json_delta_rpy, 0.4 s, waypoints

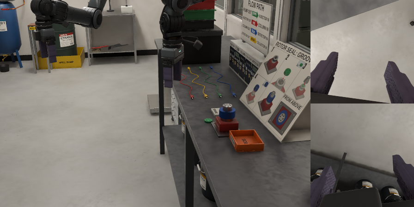R 533 44 223, 0 0 -100, 0 -100 0, 94. L 264 557 195, 0 0 -100, 85 53 0, 74. Base. Camera 1019 1577 602, -52 -78 -36, -83 56 -2

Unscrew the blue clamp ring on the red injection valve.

{"right": {"position": {"x": -0.1, "y": 0.1, "z": -0.2}, "rotation": {"roll": -0.1, "pitch": 0.0, "yaw": 0.0}}, "left": {"position": {"x": -73.5, "y": 55.8, "z": -34.8}, "rotation": {"roll": 0.2, "pitch": -0.3, "yaw": -44.7}, "grip": 0.78}, "base": {"forward": 0.0, "left": -0.1, "turn_left": 0.0}}
